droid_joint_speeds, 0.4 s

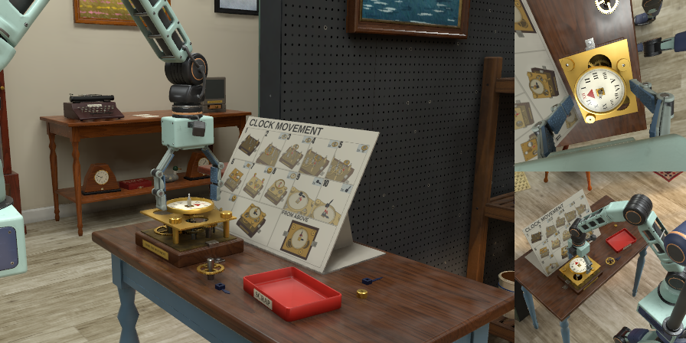R joints -23 34 -1 104 1 41 107, 486 186 106, 1 0 -100, -100 -8 -1, 122. Torso joints 331. Base. Camera -32 -847 395, 55 81 -19, 83 -56 1

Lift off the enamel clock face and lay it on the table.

[0.00, 0.00, 0.00, 0.00, 0.00, 0.00, 0.00, 0.26, 0.000, 0.000, 0.000, 0.000]
